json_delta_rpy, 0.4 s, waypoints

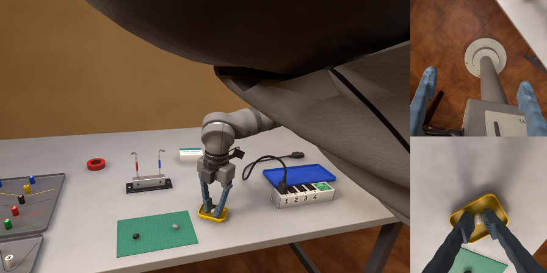R 573 -14 18, 0 0 -100, -100 2 0, 15. L 304 152 434, 0 0 -100, 3 -100 0, 124. Camera 224 515 530, 54 -74 -40, -79 -61 4

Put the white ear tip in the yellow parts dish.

{"right": {"position": {"x": 0.0, "y": 0.0, "z": -0.1}, "grip": 0.21}}
